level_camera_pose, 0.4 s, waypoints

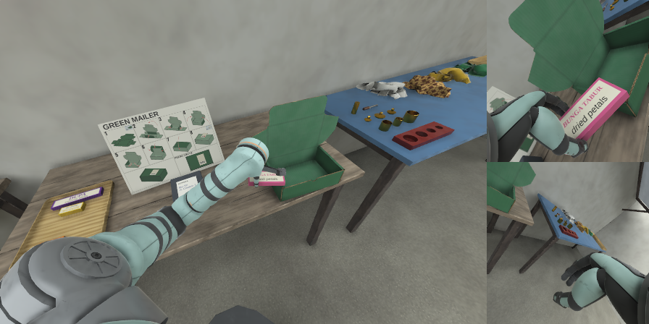R 482 404 74, 7 99 12, 56 -14 82, 22, tips 13 22 104, 18 57 105, 4 57 105. L 8 449 403, -1 100 0, -4 0 -100, 50, tips 13 -7 104, 17 -70 105, 3 -70 105. Base. Head 31 36. Camera 1357, -5 68 73, 100 8 0
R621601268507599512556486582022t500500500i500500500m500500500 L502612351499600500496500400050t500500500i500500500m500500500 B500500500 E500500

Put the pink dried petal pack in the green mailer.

R620601268508599512556486582022i500499500 L502612351500600500496500400035t500488499i500506500m500504500 B496469439
